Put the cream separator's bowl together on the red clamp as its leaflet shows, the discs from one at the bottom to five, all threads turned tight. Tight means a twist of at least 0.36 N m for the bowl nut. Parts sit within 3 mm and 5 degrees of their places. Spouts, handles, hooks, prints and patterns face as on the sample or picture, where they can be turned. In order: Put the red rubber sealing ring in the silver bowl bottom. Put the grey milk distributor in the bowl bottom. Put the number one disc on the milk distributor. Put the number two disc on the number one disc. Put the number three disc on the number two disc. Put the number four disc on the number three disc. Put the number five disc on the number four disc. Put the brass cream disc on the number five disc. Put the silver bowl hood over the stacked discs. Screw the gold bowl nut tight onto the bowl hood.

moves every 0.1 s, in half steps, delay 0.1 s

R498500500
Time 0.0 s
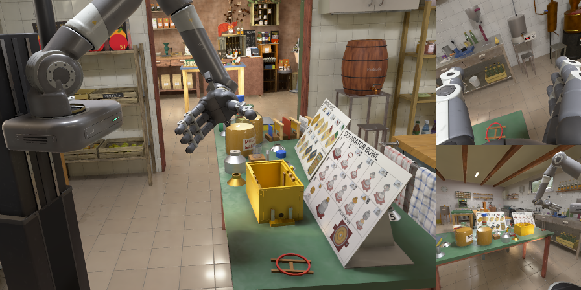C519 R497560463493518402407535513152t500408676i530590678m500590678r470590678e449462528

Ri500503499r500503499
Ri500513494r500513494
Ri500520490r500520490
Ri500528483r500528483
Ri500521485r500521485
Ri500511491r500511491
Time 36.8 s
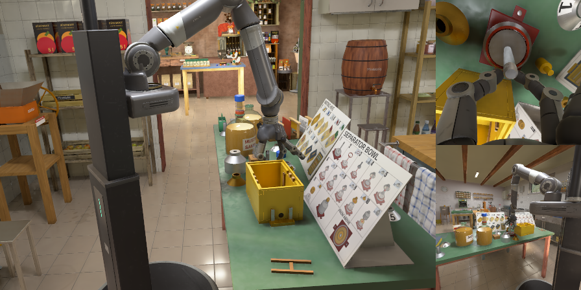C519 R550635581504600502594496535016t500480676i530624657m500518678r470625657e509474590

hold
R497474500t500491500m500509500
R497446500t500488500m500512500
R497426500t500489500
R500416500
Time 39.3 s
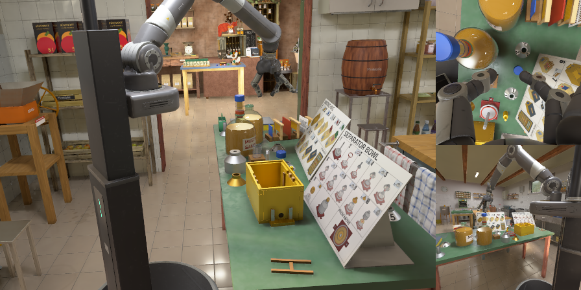C519 R556577670497596527599499517040t500467676i530624657m500530678r470625657e478457619

R470504601510506501500
R468508600510504501500
R467512598508504500500
R464514596508506500500
R461518596510506501500e492542545
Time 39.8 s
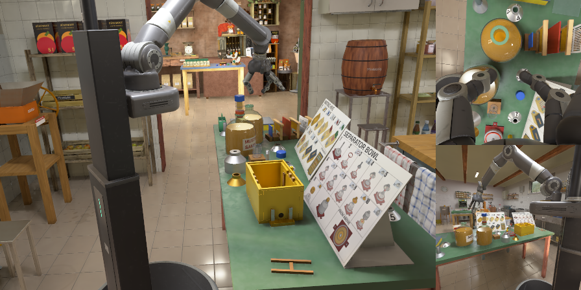C519 R547580702497594535599499511040t500467676i530624657m500530678r470625657e475464630

R460522594511506500500
R457528591510506498500
R455530590508506500500
R452534587510506501500
R452540584511504500500
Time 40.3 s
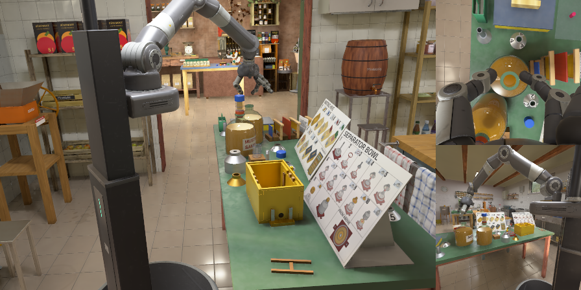C519 R536586726498591542600499506040t500467676i530624657m500530678r470625657e471471639

R451544580510504498500
R448550575508506500500
R445556569508506500500
R443562565510506498500
R443568556511506500500
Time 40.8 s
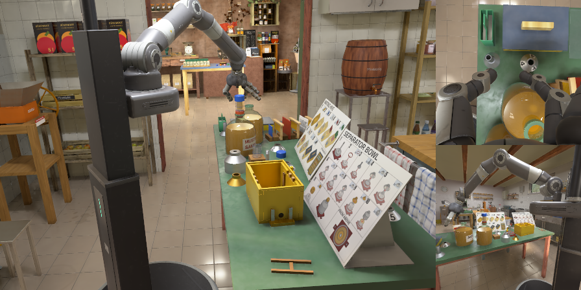C519 R521602749500587549600500500040t500467676i530624657m500530678r470625657e466486651

R444572549511506500500
R447580538508506500500e492566528
R448582528507504498500
R459570514507504498500
R476552502
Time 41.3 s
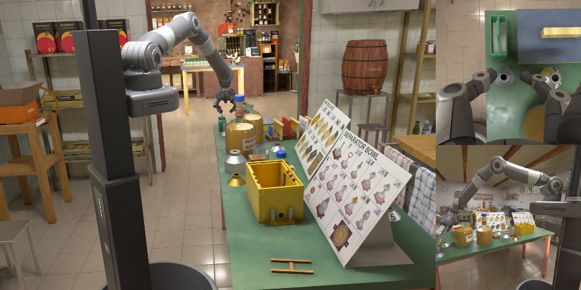C519 R506622760502584555600500496040t500467676i530624657m500530678r470625657e464499657

R493528496
hold
hold
hold
R498500496
hold
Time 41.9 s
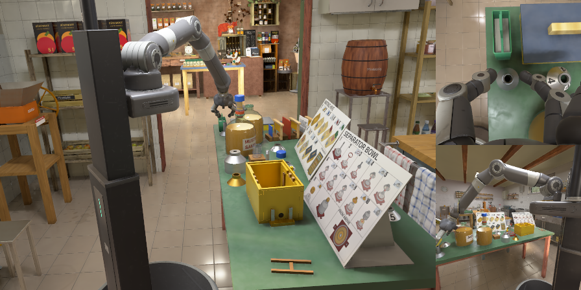C519 R506626760502583556600500495040t500467676i530624657m500530678r470625657e466501657

hold
R498500496
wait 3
R498520493
R500538492
R500546494
R501544496
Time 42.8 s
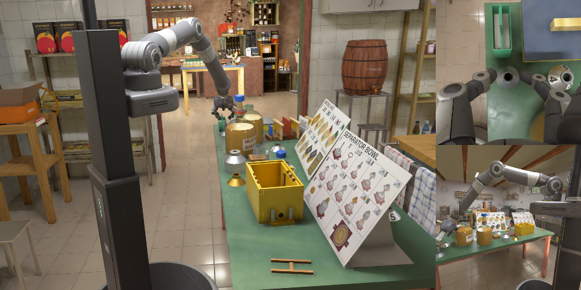C519 R506631759502583556600500495040t500467676i530624657m500530678r470625657e468506657

R498542496
R497536497
R498520496
R498506496
hold
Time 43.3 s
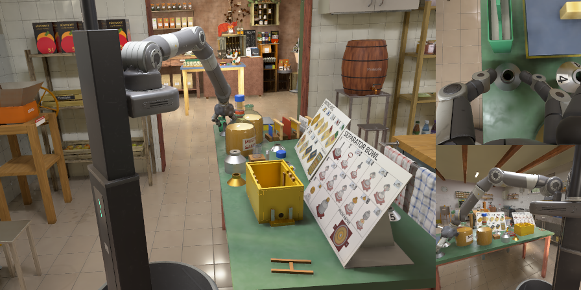C519 R506640759502583556600500495040t500467676i530624657m500530678r470625657e470512657

hold
Rt500505500m500496500
hold
Rt500505500m500496500
Rt500505500m500496500
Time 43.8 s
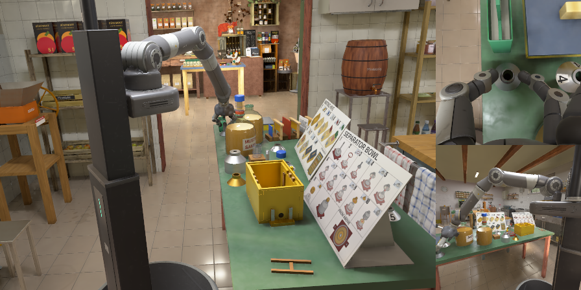C519 R506640759502583556600500495032t500472676i530624657m500527678r470625657e470512657

Rt500505500m500496500
Rt500505500m500496500
Rt500505500m500496500
Rt500505500m500496500
Rt500501500m500496500
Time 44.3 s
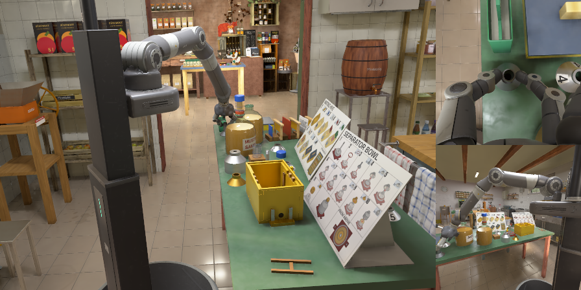C519 R506640759502583556600500495021t500478676i530624657m500522678r470625657e470512657

Rt500502499i500499501m500496499r500499501
Rt500505498i500494505m500492497r500495505
Rt500507497i500493506m500490496r500493506
R497498497i500492506r500492507
R497482497t500508498i500492506m500490497r500490507
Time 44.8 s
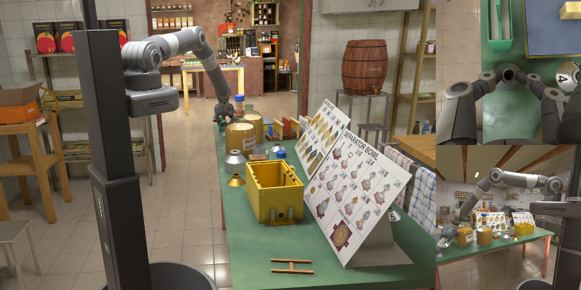C519 R506640759502583556600500495019t500478676i530618663m500520678r470617664e470512657

R493464493501496499500t500507498i500492506r500493505
R476456482501486499500i500492505r500495504
R460460467500478500500i500492505r500492505
R450462454499470501500i500492505r500495503
R448464445499464501500i500492505r500499500
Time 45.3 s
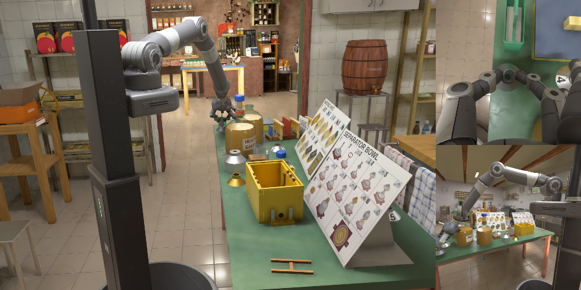C519 R500630754496583556600499508019t500479676i530607670m500521678r470605672e473501654

R451466439500462500500i500492505
R455468434499462501500e522464471
R460470432500462503500e515468476
R463470431500460503500e515472476
R470470430499460501500i500500499e516474474
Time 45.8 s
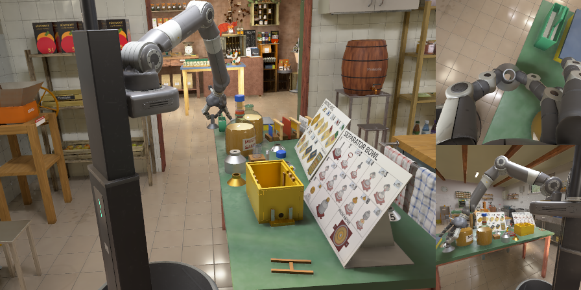C519 R487621737477583551591499542019t500479676i530598676m500521678r470601674e480487643

R474472426499462501500
R477472426499462501500i500500499
R479472427497462503500i500497501
R483474425497462503500
R486474423499462501500
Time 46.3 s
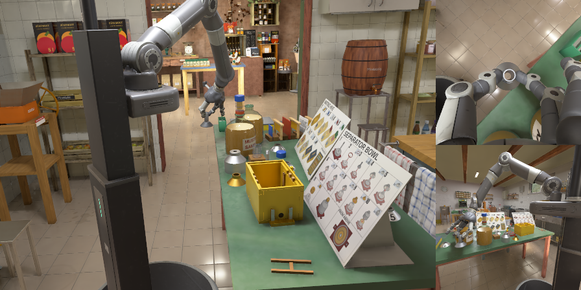C519 R480612715459583538567499574019t500479676i530595676m500521678r470601674e484475632

R490474424499460501500
R491474422497460500500
R496476421497462500500
R498476424499462501500
R501478421499462501500
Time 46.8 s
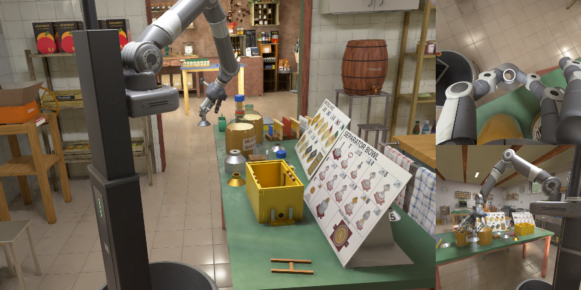C519 R479605696450583523539499592019t500479676i530595676m500521678r470601674e485469626

R503476422497462500500
R504478424497460500500
R507478423497460500500
R511480422496462502500
R513480423499462501500e503498491
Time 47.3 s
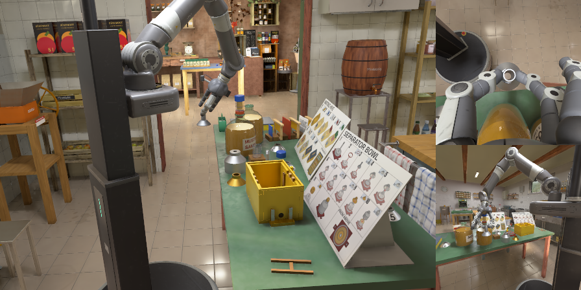C519 R481598672445583501500499600019t500479676i530595676m500521678r470601674e486462618

R514482425499462501500
R517482425497462500500
R520484425497462500500
R522486425497462500500
R524486426497462500500
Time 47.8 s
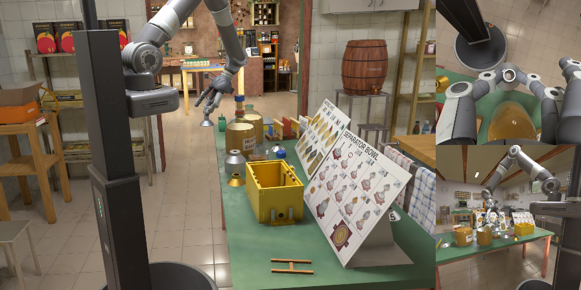C519 R485593654447583483468499595019t500479676i530595676m500521678r470601674e485458614

R525488427497460500500
R527490429497460500500
R530490429497462500500
R533492431499462499500
R534492433499462499500
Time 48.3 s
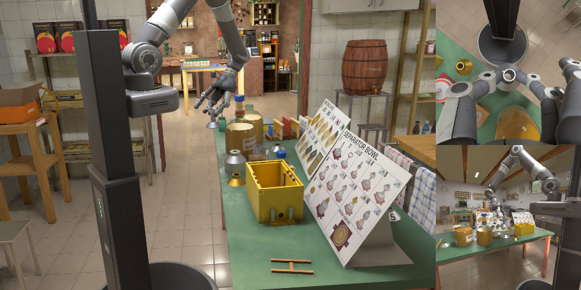C519 R495590632458583464433499575019t500479676i530595676m500521678r470601674e483454608

R537494433497462500500
R540496436497462500500
R543498438499462499500
R543500438499462499500
R545504441499462499500
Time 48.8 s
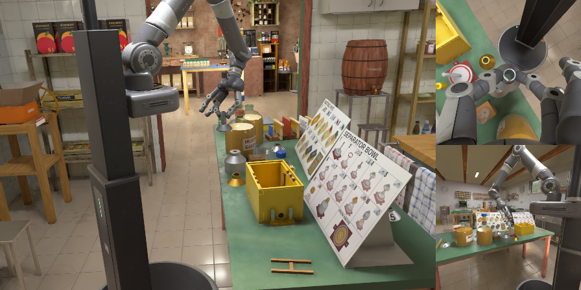C519 R505589616472583452413499549019t500479676i530595676m500521678r470601674e483452604

R548506444499462499500
R551508447499462499500
R553510448500462497500
R556512451500462497500
R558516456499462499500
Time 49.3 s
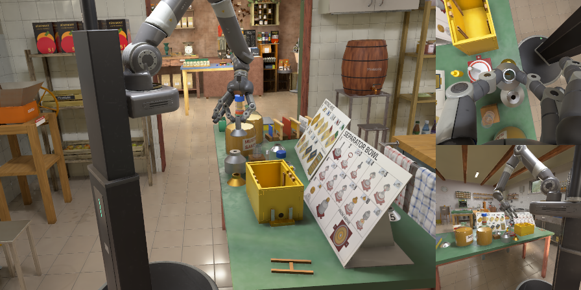C519 R520591601492583446401500515019t500479676i530595676m500521678r470601674e483450601

R561522462499462499500
R564526465500462497500
R567530470500462497500
R567534476500464497500
R558534486500472497500
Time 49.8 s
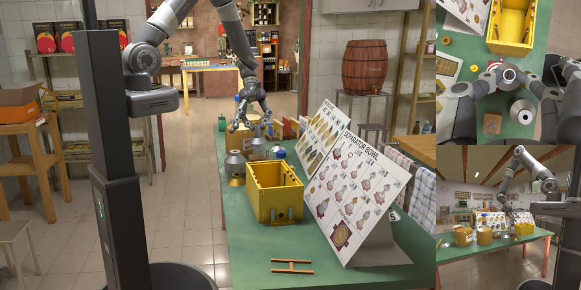C519 R539598591512583446402500479019t500479676i530595676m500521678r470601674e487453600

R541530495499480499500
R520518500
R504506501501496499500t500506498m500489496
hold
hold
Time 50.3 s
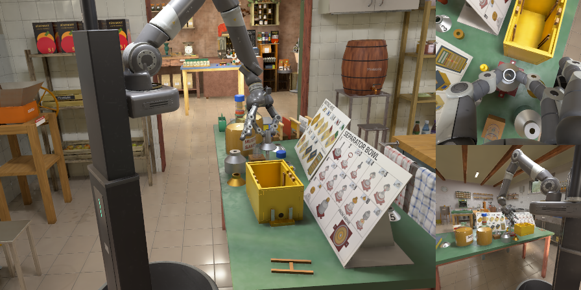C519 R547603590519583448406500466019t500479676i530595676m500521678r470601674e492458602

hold
hold
hold
R497500500
hold
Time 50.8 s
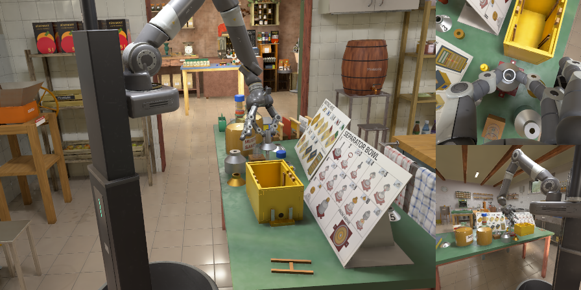C519 R547603590519583448406500466019t500479676i530595676m500521678r470601674e492458602

hold
hold
R496510502499500501500
R496520502499500504500
R496528502
R497532500
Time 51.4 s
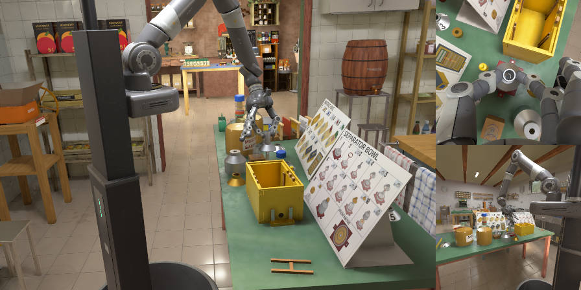C519 R547606591517583447406498467019t500479676i530595676m500521678r470601674e494461603

R497544500
R499556499
R499564499
R497564500
R496562499
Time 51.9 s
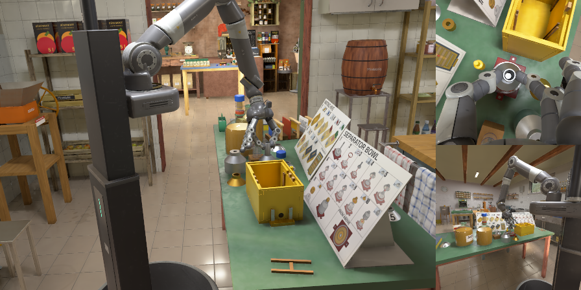C519 R547618591517583447406498467019t500479676i530595676m500521678r470601674e500469607

R497554500
R497540500
R497524497
hold
R497502500
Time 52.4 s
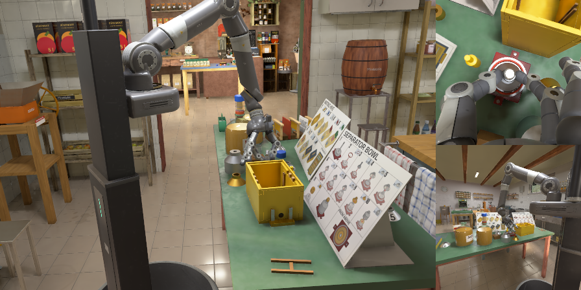C519 R547631591517583447406498467019t500479676i530595676m500521678r470601674e504480612

hold
hold
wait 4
Rt500503499m500493498r500504498
Rt500501500m500499500r500501500
Rt500499500m500501500
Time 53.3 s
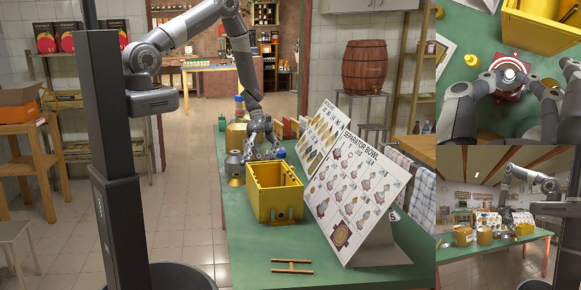C519 R547631591517583447406498467019t500478676i530595676m500521678r470603674e504480612

Rt500498500m500503500
Rt500496500m500503500
Rt500492500i500506497m500506500r500505497
Rt500486500i500516492m500512500r500509495
R499500499i500517491r500513491
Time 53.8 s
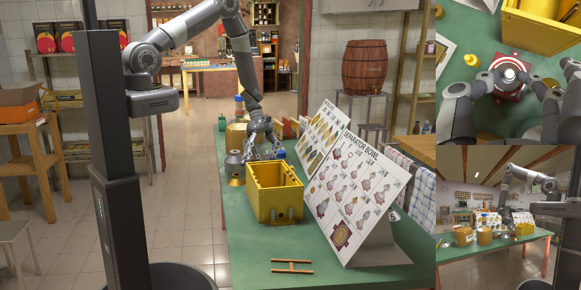C519 R547631591517583447406498467035t500470676i530601673m500528678r470604673e504480612

Ri500516490r500516488
Ri500514489r500511492
Ri500512491r500511491
Ri500508493r500507494
R496494502
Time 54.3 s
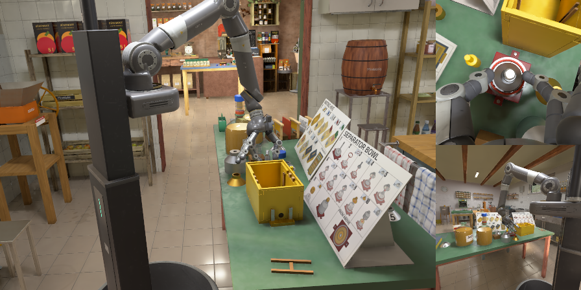C519 R547631591517583447406498467049t500463676i530623659m500535678r470622660e504480612

R494476506r500503497
R495462514500502500500
R492460523503510500500i500501499r500501499
R491466530506518503500
R494478535509526503500
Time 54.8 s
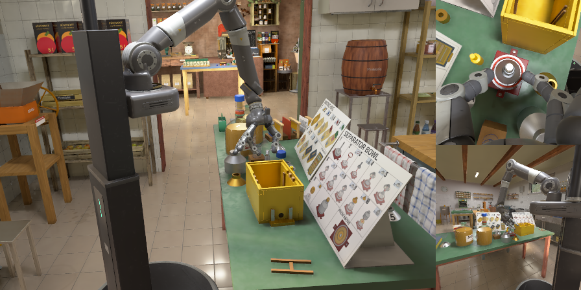C519 R545623595514584448404499471050t500462676i530624657m500535678r470625657e502474610

R499488538510534501500
R501496537510536501500
R501500534510536501500
R503500531511536500500
R506500528513536498500
